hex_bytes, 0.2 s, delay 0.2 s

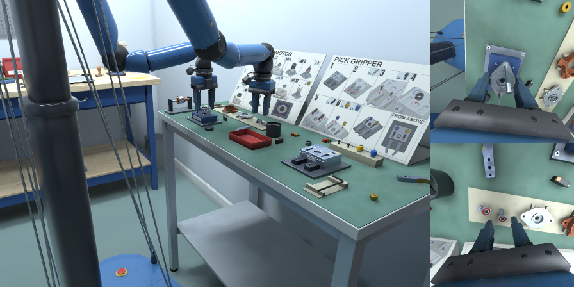R 183 331 1236, 0 100 0, -79 0 62, 38. L -40 318 1251, 1 100 -1, 85 -1 53, 53. Base. Camera 380, 0 36 93, 100 -1 0

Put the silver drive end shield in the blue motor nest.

8008008008008008009748047FB83B800800800857800800800
